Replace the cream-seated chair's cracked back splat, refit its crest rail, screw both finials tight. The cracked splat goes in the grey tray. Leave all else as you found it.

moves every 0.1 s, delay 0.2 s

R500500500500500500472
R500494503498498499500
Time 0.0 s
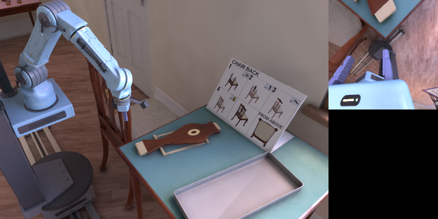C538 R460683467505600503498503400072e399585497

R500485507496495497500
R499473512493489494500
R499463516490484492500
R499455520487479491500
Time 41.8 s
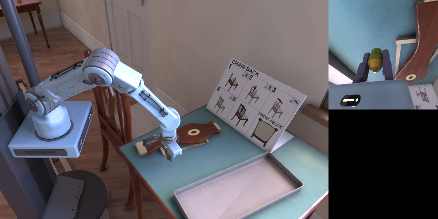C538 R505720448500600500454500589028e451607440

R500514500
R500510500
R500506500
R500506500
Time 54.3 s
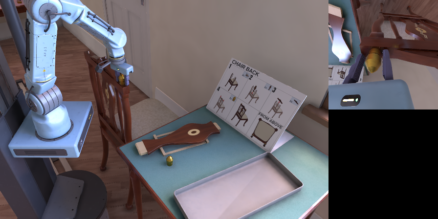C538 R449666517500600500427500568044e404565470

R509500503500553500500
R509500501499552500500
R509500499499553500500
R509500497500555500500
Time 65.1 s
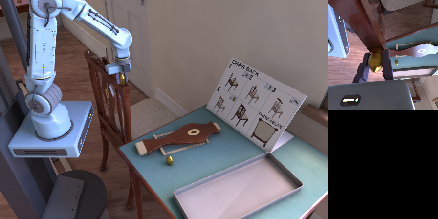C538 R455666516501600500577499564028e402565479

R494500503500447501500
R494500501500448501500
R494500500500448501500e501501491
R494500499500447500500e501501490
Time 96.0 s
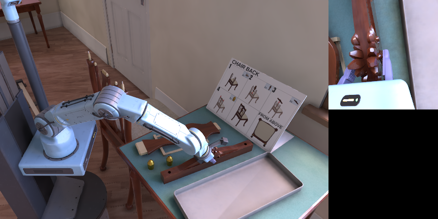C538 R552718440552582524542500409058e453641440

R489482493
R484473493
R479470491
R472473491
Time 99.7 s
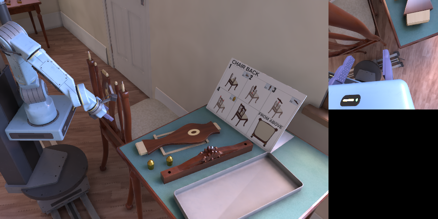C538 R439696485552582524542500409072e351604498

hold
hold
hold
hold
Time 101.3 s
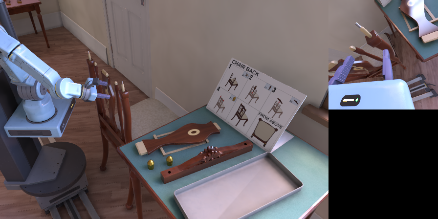C538 R439674497585540535528523407072e333604494

R508519497504504484500e521524470
R503527500504504483500e527529468
R499534504504505482500e533538465
R495540509504504482500e536548461
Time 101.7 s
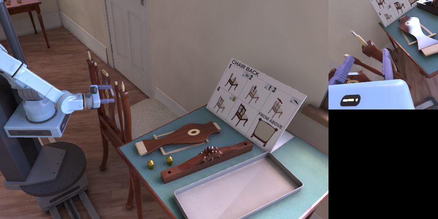C538 R444680494595510531528524407072e340618475

R492543513504503483500e537559459
R488544517505502484500e537568462
R486542521505501485500e534573469
R483542526505500486500e534575476
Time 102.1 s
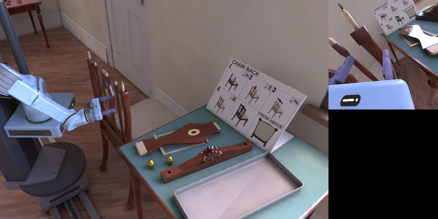C538 R441699499595483525528523407072e356643458

R480544531504498487500e534577484
R478544535502495489500e531575493
R478545538500492490500e521576496
R478543540498490489500
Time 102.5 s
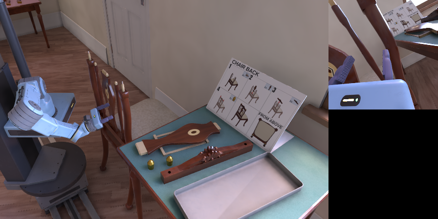C538 R434715509591465524533523409072e367668451

R479542540497489488500
R481540537496490488500
R484538533495491488500
R488530525495493489500
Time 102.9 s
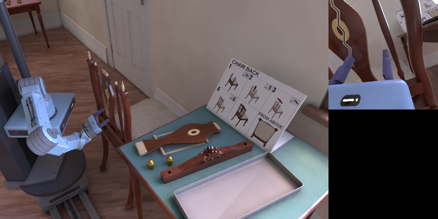C538 R423737528578451538550514415072e373709452

R493521517496495491500
R497511509
R500504502499499499500
hold
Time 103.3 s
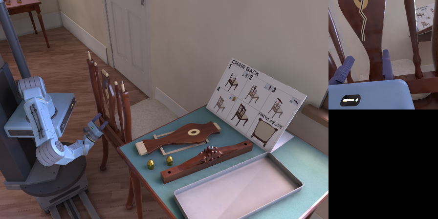C538 R418749538567443548559501419072e374723455

hold
hold
hold
hold
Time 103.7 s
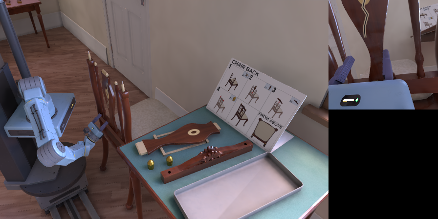C538 R419749538566443548559500419072e374723455

R501499499
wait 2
R506501504
R512501508500500499500
R515501511
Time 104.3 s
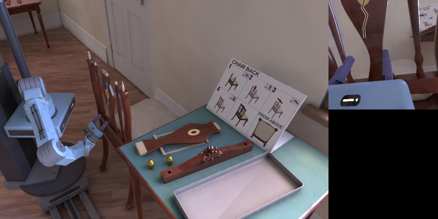C538 R419749538566443548559500419072e375722456

R515500512
R515500513
R514500512
R511500511
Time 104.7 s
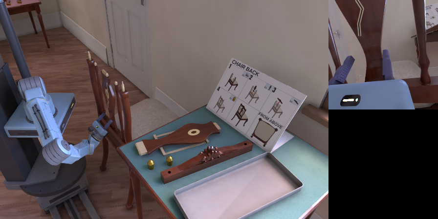C538 R426749543566442548559500419072e381724460

R509500509
R505500505
R502500501
hold
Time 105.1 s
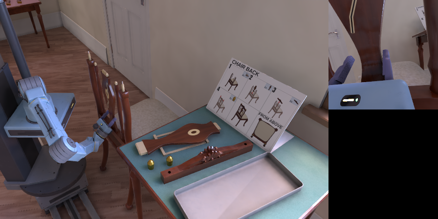C538 R430749548566442548559500419072e385725463

hold
R498500502500501500460
R496500504500501500460
R497500503500500500460
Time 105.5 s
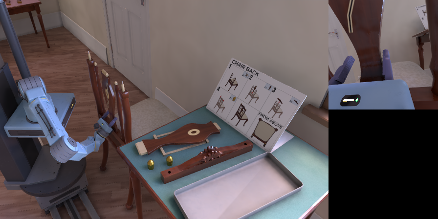C538 R430749548566442548558500419072e385725463

R498501502500499500460
R498502501500500500460
R498501502500500501490
R499501502500500501490
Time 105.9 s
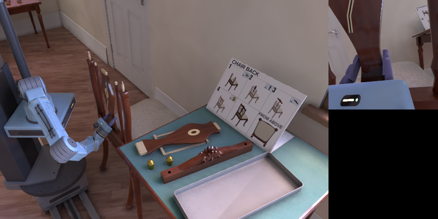C538 R430749548566442548558499419049e385725463

R499501502501500501490
hold
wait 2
R499496501
R500491500
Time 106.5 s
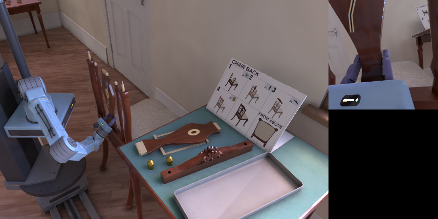C538 R430749548566443548558499419048e385725463

R500485499
R500482500
R500481500
R500480500
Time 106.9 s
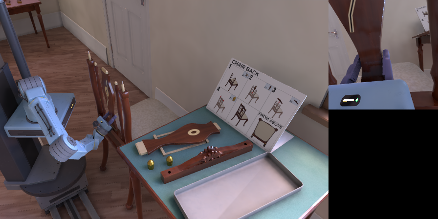C538 R430744548567443548558499419048e386721462

R500482500
R500485500
R500491501
R500497500
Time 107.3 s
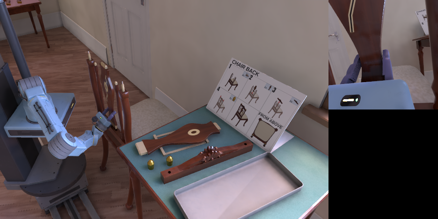C538 R430737548567443548558500419048e386715461

hold
hold
R493498495
R485495489
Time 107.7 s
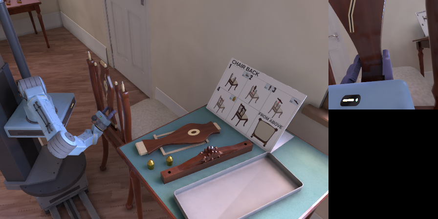C538 R430736548567443548558500419048e386714461

R482488484502498500500
R485481481503497500500
R495470473503498501500
R505461465503499502500
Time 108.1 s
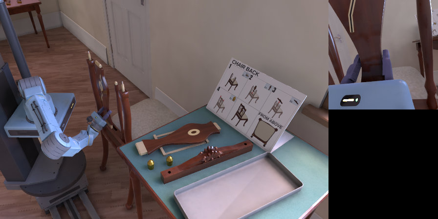C538 R423731541565442548560502420048e380709455

R511456459503500503500
R514456455503502503500
R517461453501504502500
R521467452499505503500
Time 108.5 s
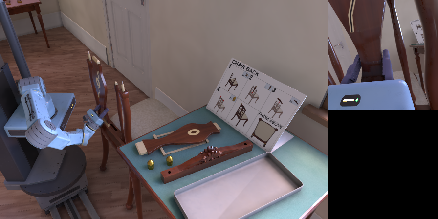C538 R427713524568443545560508420048e372681451

R527474453496506506500
R532481455494506508500
R535485455493507509500
R537487456493507510500
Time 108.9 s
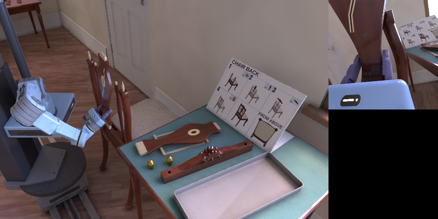C538 R438701504576451543553509416048e368655457

R537487460493505511500
R537486462493504512500
R538482465493502513500
R537481470494500513500
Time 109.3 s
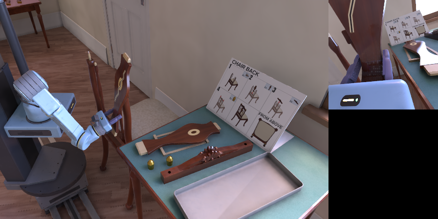C538 R454695486586470541545509411047e373637471

R537482477493497515500
R536486485491494517500
R536488492490492518500
R535491496489491519500
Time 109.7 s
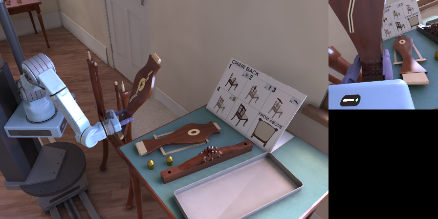C538 R469687476588496547547510412047e380629483

R534495497487493519500
R534497496485495519500
R534498494484498520500
R533500492484500520500
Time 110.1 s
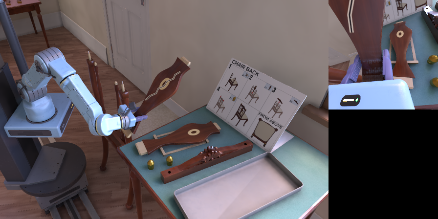C538 R484684474578532553553509416047e389629493

R531501490484503518500
R527503489485505516500
R521503491488505512500
R515503494491505508500
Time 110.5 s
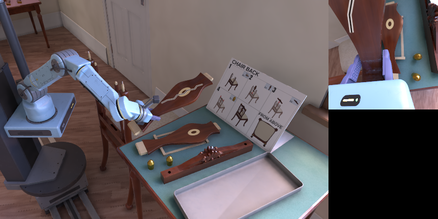C538 R496685470565565538548504412047e401636501

R507502497495503503500
hold
R500500499
hold
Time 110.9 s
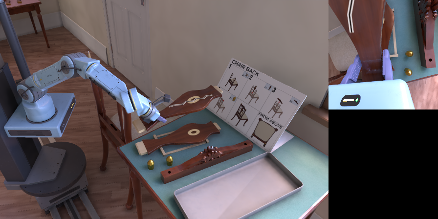C538 R500686469561574529543499410047e405639504

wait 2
B502498500
B506492500
B511484500
B517476500
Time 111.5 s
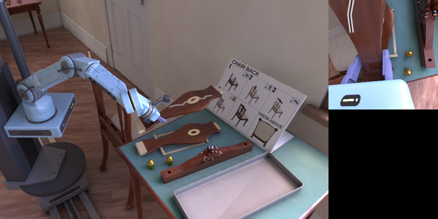C538 R500686468561573529544499410047e405639503

B523468500
B529462500
B533457500
R501500500501500499500 B534452500
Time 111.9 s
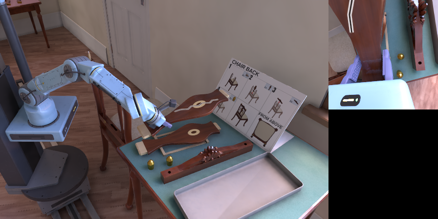C538 R509686456561573529544499410047e415639489

B537448500
B540447499
B541446500
B539446500
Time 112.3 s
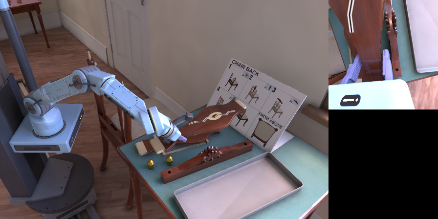C538 R525686435562573529543499410047e431639467

B538448500
B537451500
B532455500
B528461500
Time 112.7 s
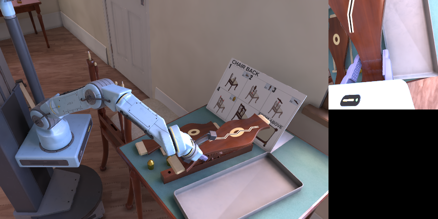C538 R542686411562573529543499410047e448639444

B524468499
B519474500
B514482500
B508490500
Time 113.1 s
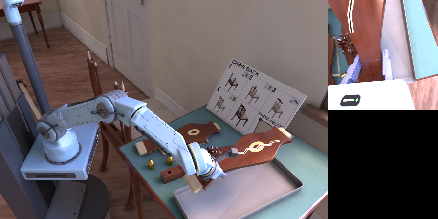C538 R553686395562573529543499410047e459639429

hold
hold
hold
R500499500
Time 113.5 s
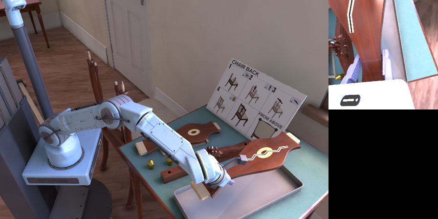C538 R556686391562573529543499410047e461639426

hold
hold
R500509500500500500500
R500519500499500502500
R500531500499500504500
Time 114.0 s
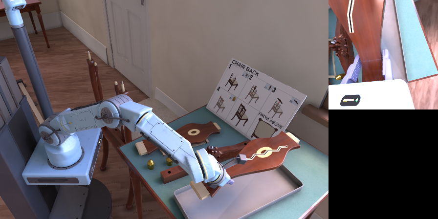C538 R556686391562573529543499410047e461639426

R499538501499500505500
R500543500498500505500
R500542500498499505500
R500537500498499504500
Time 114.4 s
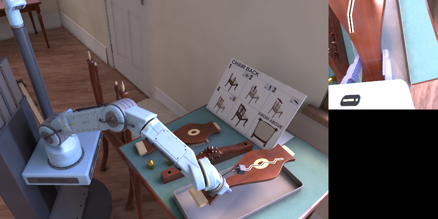C538 R556704391555579526543500410047e465646427

R500531500499500502500
R500525501
R499522500
R499519500
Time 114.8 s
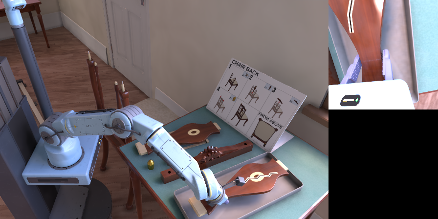C538 R556718391551582524544500410047e468652426

R500515500500500500500
R500510500
R500507500
R500503500501500499500
